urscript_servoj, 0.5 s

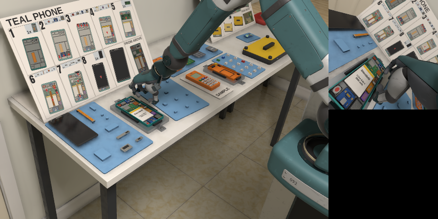R joints 91 43 104 -5 -11, 63 -595 844, -12 -2 -99, 15 -99 0, 22, tips 17 21 107, 17 72 108, 6 44 69. Torso joints 628. Base. Camera 746 112 1507, -61 -55 -58, -70 71 7
servoj([1.5801, 0.7588, 1.8212, -0.0943, -0.1971])
rq_move(197)
set_thumb([0.017, 0.021, 0.107])
set_index([0.017, 0.072, 0.108])
set_middle([0.006, 0.044, 0.069])
set_torso([0.628])
set_base([0.000, 0.000, 0.0000])

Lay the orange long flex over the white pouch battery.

servoj([1.5818, 0.7159, 1.8454, -0.0731, -0.1984])
rq_move(199)
set_thumb([0.017, 0.022, 0.107])
set_index([0.017, 0.071, 0.108])
set_middle([0.006, 0.044, 0.074])
set_base([0.000, 0.000, -0.0001])
